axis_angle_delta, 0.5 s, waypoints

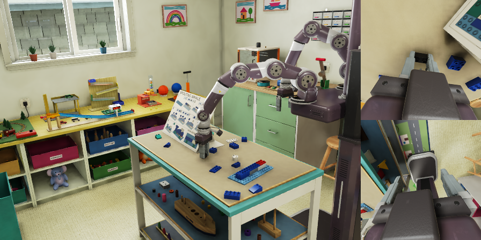R 349 -20 165, 0 0 -100, 0 -100 0, 94. L 328 605 31, 0 0 -100, 40 -92 0, 30. Base. Camera -952 1495 731, 82 -48 -31, -52 -85 -5

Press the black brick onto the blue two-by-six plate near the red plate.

right position: 0.0 0.0 0.0; rotation: 0.92 -0.39 0.03 0.1
left position: -8.1 -3.5 3.6; rotation: -0.01 -0.01 1.00 23.6; gripper: 0.0
